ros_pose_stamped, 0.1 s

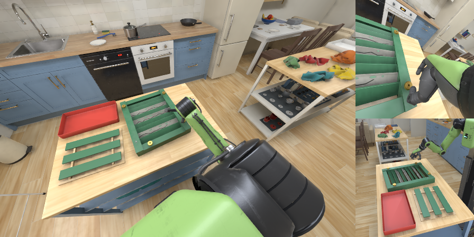R 455 -327 99, 0 0 -100, 70 -71 0, 24, tips 17 20 106, 17 74 108, 6 44 74, -10 40 66. Base. Head -35 52. Camera 112 -43 650, 51 -35 -79, -57 -82 0
pose: {position: {x: 0.4549, y: -0.3274, z: 0.0987}, orientation: {x: -0.925, y: -0.380, z: 0.001, w: 0.000}}
gripper: {position: 0.0237}
thumb: {thumb_x: 0.0170, thumb_y: 0.0199, thumb_z: 0.1064}
index: {index_x: 0.0168, index_y: 0.0736, index_z: 0.1079}
middle: {middle_x: 0.0064, middle_y: 0.0435, middle_z: 0.0743}
ring: {ring_x: -0.0100, ring_y: 0.0398, ring_z: 0.0661}
base: {forward: 0.0000, left: 0.0000, turn_left: 0.000}
head: {pan: -0.609, tilt: 0.906}

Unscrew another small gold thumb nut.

pose: {position: {x: 0.4533, y: -0.3265, z: 0.0736}, orientation: {x: -0.917, y: -0.400, z: 0.001, w: 0.000}}
gripper: {position: 0.0234}
index: {index_x: 0.0167, index_y: 0.0737, index_z: 0.1079}
middle: {middle_x: 0.0064, middle_y: 0.0435, middle_z: 0.0744}
ring: {ring_x: -0.0100, ring_y: 0.0399, ring_z: 0.0654}
head: {pan: -0.608, tilt: 0.906}
